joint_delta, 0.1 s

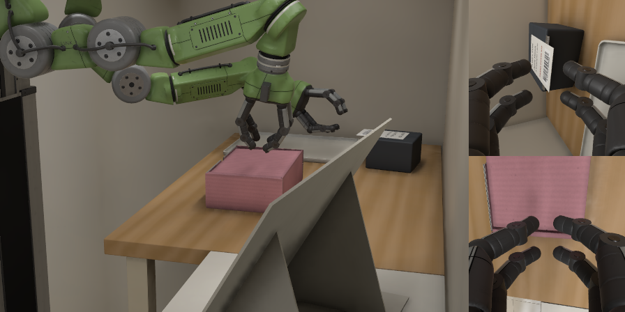R joints -5 19 65 24 79 -155 74, 566 -104 144, -17 19 -97, 99 4 -16, 13, tips 18 -15 147, 18 15 147, -18 14 146, -18 -15 147. L joints 26 -16 49 66 63 -54 -35, 656 322 107, 91 -16 -37, -38 1 -93, 31, tips 18 24 146, 18 -24 147, -18 -24 146, -18 23 147. Torso joints 709. Base. Camera 867 -1422 464, -25 93 -25, 97 26 0

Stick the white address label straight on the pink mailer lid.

R500499501499501500500499t500500500i500501500m500500500r500500500 L490520472491477568458501t500501500i500500500m500500500r500500500 B500500500
